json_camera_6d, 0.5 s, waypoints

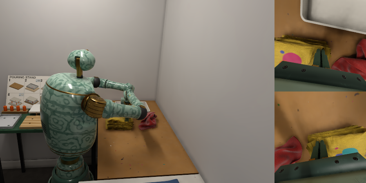R -81 220 1703, -10 94 34, -99 -4 -17, 3. L -89 171 1838, -10 94 31, 99 6 14, 2. Base. Camera 878, 7 -94 -34
{"right": {"position": [-0.081, 0.220, 1.703], "rotation": [0.140, 0.348, -0.927, -0.985, -0.044, -0.166], "gripper": 0.003}, "left": {"position": [-0.089, 0.171, 1.838], "rotation": [-0.116, -0.325, 0.938, 0.988, 0.059, 0.143], "gripper": 0.002}, "base": [0.000, 0.000, 0.000]}

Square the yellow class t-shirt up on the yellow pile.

{"right": {"position": [-0.085, 0.221, 1.704], "rotation": [0.140, 0.347, -0.927, -0.985, -0.043, -0.165], "gripper": 0.005}, "left": {"position": [-0.093, 0.172, 1.838], "rotation": [-0.114, -0.327, 0.938, 0.988, 0.058, 0.141], "gripper": 0.005}, "base": [0.000, 0.000, 0.000]}
